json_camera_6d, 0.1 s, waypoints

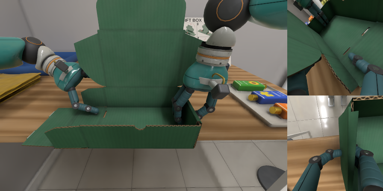R 126 59 331, -6 86 50, -100 -7 0, 4, tips 0 9 134, 12 29 150, -12 30 150. L -122 8 385, 81 57 12, -53 81 -26, 69, tips 0 43 144, 12 -43 145, -12 -43 145. Base. Head 0 30. Camera 241, 0 -87 -50
{"right": {"position": [0.126, 0.059, 0.331], "rotation": [-0.033, 0.497, -0.867, -0.997, -0.071, -0.003], "gripper": 0.004, "thumb": [0.000, 0.009, 0.134], "index": [0.012, 0.029, 0.150], "middle": [-0.012, 0.030, 0.150]}, "left": {"position": [-0.122, 0.008, 0.385], "rotation": [0.244, -0.149, -0.958, -0.528, 0.808, -0.260], "gripper": 0.069, "thumb": [0.000, 0.043, 0.144], "index": [0.012, -0.043, 0.145], "middle": [-0.012, -0.043, 0.145]}, "base": [0.000, 0.000, 0.000], "head": [-0.001, 0.525]}

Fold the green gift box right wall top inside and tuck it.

{"right": {"position": [0.126, 0.060, 0.333], "rotation": [-0.031, 0.500, -0.865, -0.977, -0.200, -0.080], "gripper": 0.000, "thumb": [0.000, 0.022, 0.122], "index": [0.012, 0.015, 0.147], "middle": [-0.012, 0.018, 0.148]}, "left": {"position": [-0.124, 0.015, 0.388], "rotation": [0.246, -0.148, -0.958, -0.526, 0.810, -0.260], "gripper": 0.082, "thumb": [0.000, 0.056, 0.144], "index": [0.012, -0.041, 0.145], "middle": [-0.012, -0.044, 0.145]}, "base": [0.000, 0.000, 0.001], "head": [0.000, 0.515]}
